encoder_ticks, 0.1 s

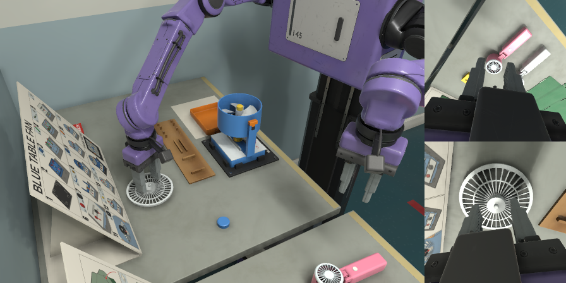R joints 100 -9 18 48 -3 -64 114, 623 -87 40, 0 0 -100, -95 -30 0, 45. L joints 153 74 25 123 -50 -96 -95, 409 335 206, 0 0 -100, -30 96 0, 32. Torso joints 783. Base. Camera 904 519 668, -50 -61 -61, -78 63 0
3189,1951,2254,2595,2014,1323,3341,45,3789,2890,2332,3449,1474,959,972,32,783,0,0,2048

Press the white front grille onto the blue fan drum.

3160,1946,2248,2571,2010,1333,3335,45,3789,2890,2332,3449,1474,958,972,32,783,0,0,2048
